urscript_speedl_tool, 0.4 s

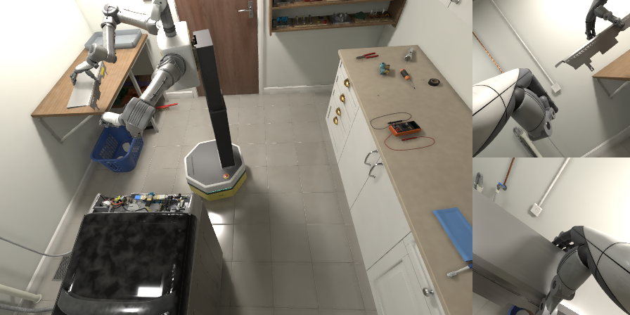R -1023 860 1360, -25 97 -6, -95 -26 -19, 104, tips 7 -23 127, 25 115 132, 7 114 134, -11 115 131. L -811 932 1034, -64 76 9, 75 65 -11, 0, tips 23 -48 87, 19 -51 134, 7 -47 81, -11 -43 72. Base. Camera 2017, -7 78 63, 100 9 0

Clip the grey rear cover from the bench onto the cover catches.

speedl(in_tool([0.000, 0.000, 0.000, 0.00, 0.00, 0.00]), a=5) # right
rq_move(0) # right
set_thumb([0.000, 0.000, 0.000]) # right
set_index([0.000, 0.000, 0.000]) # right
set_middle([0.000, 0.000, 0.000]) # right
set_ring([0.000, 0.000, 0.000]) # right
speedl(in_tool([-0.001, 0.000, 0.001, 0.00, 0.00, 0.00]), a=5) # left
rq_move(255) # left
set_thumb([0.000, 0.000, 0.000]) # left
set_index([0.000, 0.000, 0.000]) # left
set_middle([0.000, 0.000, 0.000]) # left
set_ring([0.000, 0.000, 0.000]) # left
set_base([0.067, 0.016, 0.620])
